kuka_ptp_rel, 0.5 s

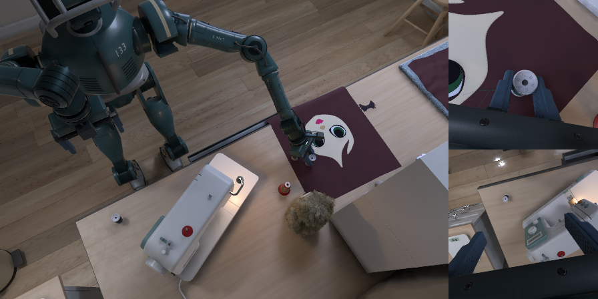R joints 151 19 -121 80 -34 98 -131, 405 -97 516, 0 0 -100, 0 100 0, 110. L joints 77 55 -115 56 63 -27 -118, 607 564 38, 56 32 -77, 50 -86 1, 27. Torso joints 372. Camera 841 -11 1208, -34 22 -91, 49 87 3

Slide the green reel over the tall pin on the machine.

L: PTP_REL {A1 5.78, A2 4.56, A3 1.13, A4 7.26, A5 -0.42, A6 -5.88, A7 -2.00}
L: GRIP(22.4)
